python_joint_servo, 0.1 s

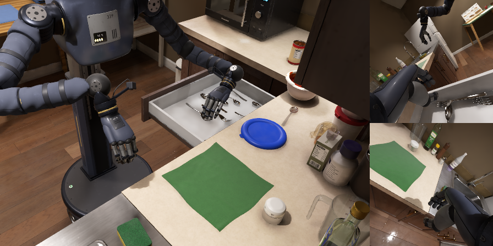R joints 60 49 -64 116 42 -81 60, 542 -188 1023, 0 0 -100, 100 1 0, 34, tips 15 22 125, 21 71 126, 4 71 125, -12 72 122, -27 74 109. L joints 5 38 1 91 101 -79 -75, 453 262 913, 10 -45 -89, -27 84 -46, 19, tips 15 -30 124, 21 -64 125, 4 -64 125, -13 -63 121, -28 -65 109. Torso joints 776. Base. Camera 1175 -554 1741, -56 54 -63, 65 76 7
right.servo_j([1.048, 0.860, -1.123, 2.030, 0.725, -1.419, 1.053])
right.gripper.move(0.034)
right.move_thumb(0.015, 0.022, 0.125)
right.move_index(0.021, 0.071, 0.126)
right.move_middle(0.004, 0.071, 0.125)
right.move_ring(-0.012, 0.072, 0.122)
right.move_little(-0.027, 0.074, 0.109)
left.servo_j([0.081, 0.670, 0.017, 1.590, 1.761, -1.377, -1.310])
left.gripper.move(0.019)
left.move_thumb(0.015, -0.030, 0.124)
left.move_index(0.021, -0.064, 0.125)
left.move_middle(0.004, -0.064, 0.125)
left.move_ring(-0.013, -0.063, 0.121)
left.move_little(-0.028, -0.065, 0.109)
torso.move(0.776)
base.move(0.000, 0.000, 0.000)

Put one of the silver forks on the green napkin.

right.move_ring(-0.012, 0.071, 0.122)
left.servo_j([0.092, 0.643, 0.021, 1.484, 1.840, -1.463, -1.450])
left.gripper.move(0.014)
left.move_thumb(0.015, -0.034, 0.123)
left.move_index(0.021, -0.061, 0.125)
left.move_middle(0.004, -0.062, 0.125)
